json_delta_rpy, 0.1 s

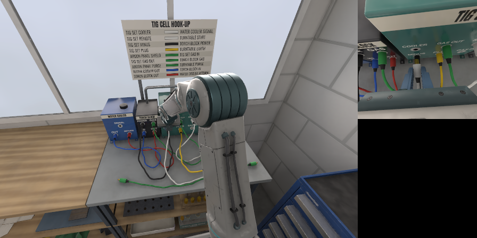R 645 75 117, 50 -2 -87, -5 -100 -1, 17. Base. Head -11 37. Camera 9 134 654, 79 -15 -60, -18 -98 0

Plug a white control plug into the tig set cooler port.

{"arm": {"position": {"x": 2.6, "y": -0.4, "z": 1.4}, "grip": 0.00}}
